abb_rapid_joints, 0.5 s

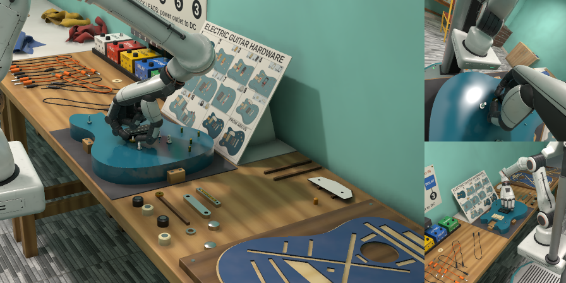R joints 21 19 105 -23 118 161, 416 -82 850, -8 8 -99, -69 72 11, 7, tips 24 47 155, 25 87 157, 9 62 105, -14 57 93, -30 56 84. Torso joints 381. Base. Camera -66 -1515 1520, 40 82 -41, 90 -43 2
MoveAbsJ [20.8,19.1,104.9,-22.7,118.2,161.1], vmax, fine, tool0;
g_MoveTo 6.7;
Set_thumb [24.2,46.7,154.8];
Set_index [25.1,87.2,156.7];
Set_middle [9.3,62.2,104.7];
Set_ring [-14.2,57.3,93.4];
Set_little [-30.3,55.7,84.1];
Set_torso [380.6];
Set_base [0.0,0.0,0.0];

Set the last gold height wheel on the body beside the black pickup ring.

MoveAbsJ [20.6,17.8,103.7,-25.0,122.1,159.4], vmax, fine, tool0;
g_MoveTo 7.7;
Set_thumb [24.1,46.5,154.8];
Set_index [25.1,88.2,156.7];
Set_middle [9.2,62.4,104.7];
Set_ring [-14.3,57.4,93.5];
Set_little [-29.9,55.9,84.0];
Set_base [0.0,-0.1,0.0];
